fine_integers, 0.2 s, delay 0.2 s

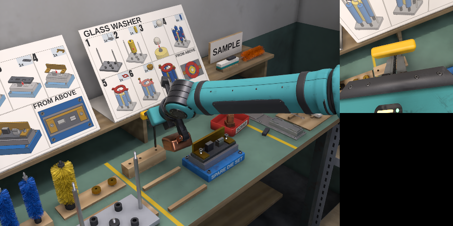R 828 154 153, 74 -9 -67, -12 -99 0, 5. Camera 18 713 749, 69 -53 -50, -62 -78 -4
82801,15435,15333,28239,-1736,12544,495

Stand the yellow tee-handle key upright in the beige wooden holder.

82826,15396,14725,28220,-1711,12588,38
